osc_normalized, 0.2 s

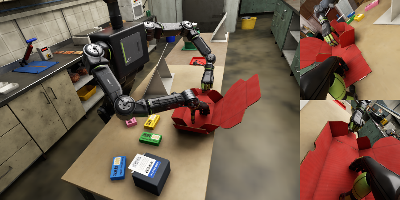R 480 23 797, 2 1 -100, 13 99 1, 74, tips 14 -1 124, 20 86 125, 4 90 125, -13 92 122, -28 93 108. L 401 310 778, 1 -8 -100, -23 97 -8, 28, tips 16 -17 107, 16 -76 107, 6 -43 75, -10 -40 66, -22 -39 59. Base. Camera 782 -686 1455, -55 62 -56, 80 59 -14

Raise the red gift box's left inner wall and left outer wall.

[0.000, 0.000, 0.000, 0.000, 0.000, 0.000, -0.47, 0.000, 0.000, 0.000, 0.000, 0.000, 0.000, 0.000, 0.000, 0.000, 0.000, 0.000, 0.000, 0.000, 0.000, 0.000, 0.008, -0.040, 0.005, 0.000, 0.000, 0.000, 0.41, 0.000, 0.000, 0.000, 0.000, 0.000, 0.000, 0.000, 0.000, 0.000, 0.000, 0.000, 0.000, 0.000, 0.000, 0.000, 0.000, 0.000, 0.000]
